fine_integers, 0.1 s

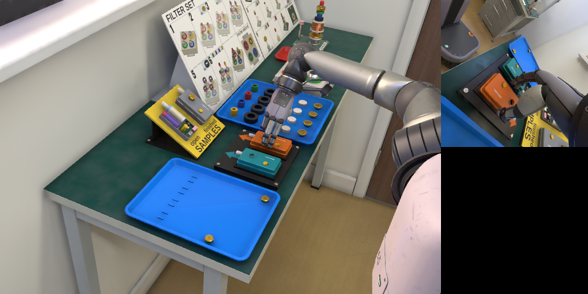R 336 -487 52, 16 -2 -99, 18 98 1, 58, tips 13 4 104, 20 75 106, 6 75 105, -8 34 55. Base. Camera 259 443 697, 17 -78 -60, -96 -26 6
33647,-48680,5193,2721,29664,-70,5834,1269,399,10433,1994,7513,10562,570,7474,10532,-824,3410,5522,0,0,0

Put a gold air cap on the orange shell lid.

33705,-48653,5922,2710,29677,-68,5836,1260,436,10435,1997,7491,10564,566,7570,10530,-822,3419,5462,-6,-22,-1
